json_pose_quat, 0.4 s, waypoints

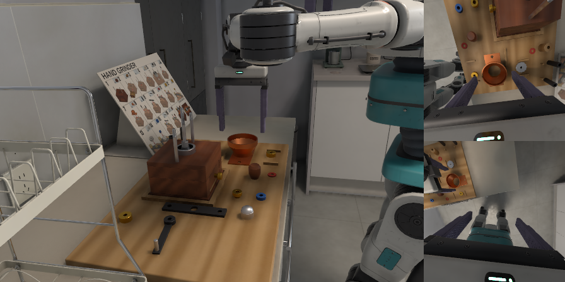R 305 7 347, 0 0 -100, 0 -100 0, 128. L 403 273 106, 0 0 -100, 94 35 0, 100. Base. Camera -36 998 415, 56 -74 -38, -81 -58 -5
{"right": {"position": [0.305, 0.007, 0.347], "rotation": [0.000, -1.000, 0.000, 0.000], "gripper": 0.128}, "left": {"position": [0.403, 0.273, 0.106], "rotation": [0.001, -0.569, -0.822, 0.000], "gripper": 0.100}, "base": [0.000, 0.000, 0.000]}

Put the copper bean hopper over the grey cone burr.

{"left": {"position": [0.404, 0.272, 0.070], "rotation": [0.000, -0.566, -0.825, 0.001]}}
